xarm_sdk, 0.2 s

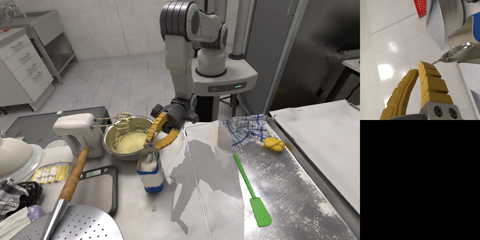R 518 -294 232, 84 -54 6, 10 4 -99, 5. Camera 840 -231 600, -74 6 -67, 13 99 -6
arm.set_servo_cartesian([517.9, -294.1, 231.8, -86.3, 5.1, -122.4])
arm.set_gripper_position(45)

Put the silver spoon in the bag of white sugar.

arm.set_servo_cartesian([514.6, -298.0, 214.7, -85.3, 7.9, -122.8])
arm.set_gripper_position(1)
